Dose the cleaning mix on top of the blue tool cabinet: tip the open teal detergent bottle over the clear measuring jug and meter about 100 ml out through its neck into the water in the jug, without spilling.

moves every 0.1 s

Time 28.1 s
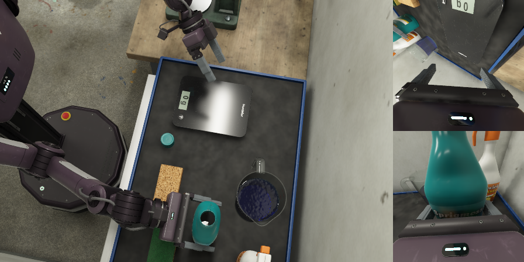C571 R514730268595526482481500402102e392757318 L517726372548564440528554579110e432669469

hold
hold
R498500499
R495499500
R491498501499500500500
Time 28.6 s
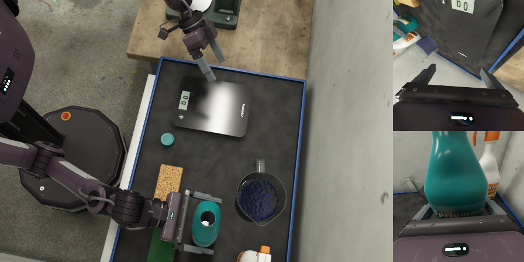C571 R514730268595526482481500402110e391757318 L517726372548564440528554579110e432669469

R485495502498499500500e491505497
R479492503498499501500e489506496
R476485503497499502500e493504498
R475478504497498503500e499501499
R477474504497498505500e506497498
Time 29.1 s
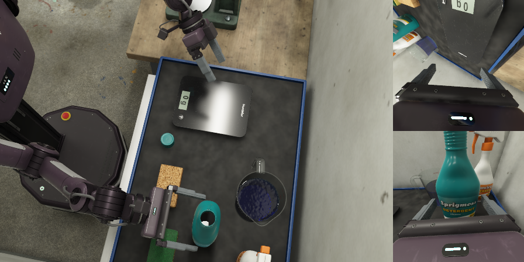C571 R503724270594528482483494402110e387759318 L517726372548564440528554579110e432669469

R479472503496499506500
R483476502497499504500
R489484502498499503500
R494491501
R497497499
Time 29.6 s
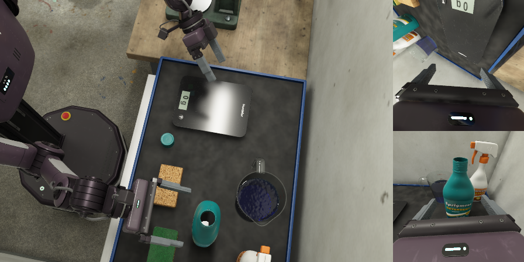C571 R495713272592534482485488402110e392757318 L517726372548564440528554579110e432669469

hold
hold
hold
hold
hold
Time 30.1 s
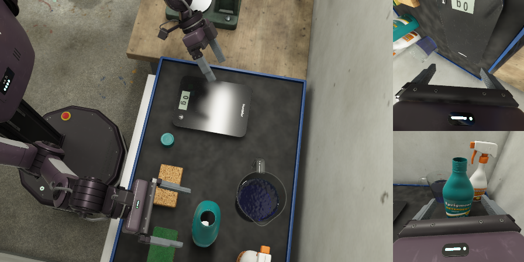C571 R495713272592534482485488402110e392757318 L517726372548564440528554579110e432669469

R500500500
hold
R499500499
hold
hold
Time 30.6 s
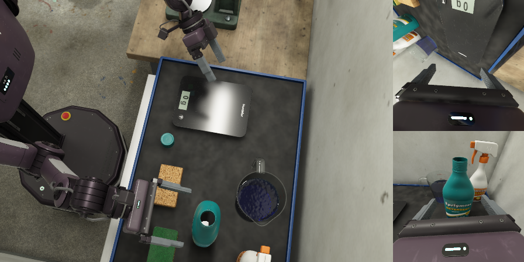C571 R496714272592534482485488402110e392757318 L517726372548564440528554579110e432669469

hold
hold
hold
hold
hold
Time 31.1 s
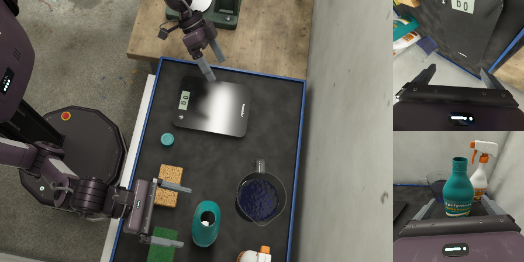C571 R496714272592534482485489402110e392757318 L517726372548564440528554579110e432669469

hold
hold
hold
hold
hold
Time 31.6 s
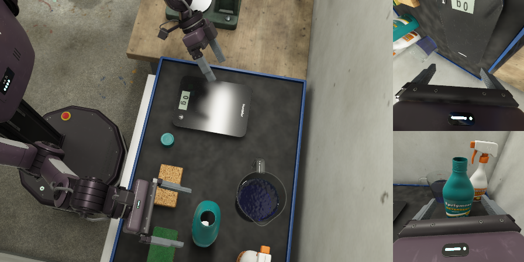C571 R496714272592534482485489402110e392757318 L517726372548564440528554579110e432669469

hold
hold
hold
hold
hold
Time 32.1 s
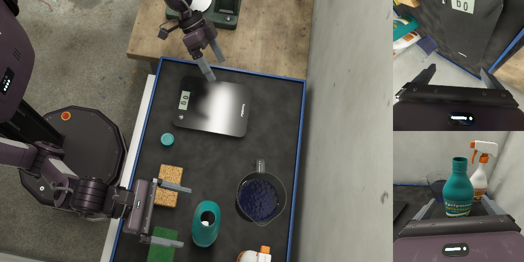C571 R496714272592534482485489402110e392757318 L517726372548564440528554579110e432669469

done
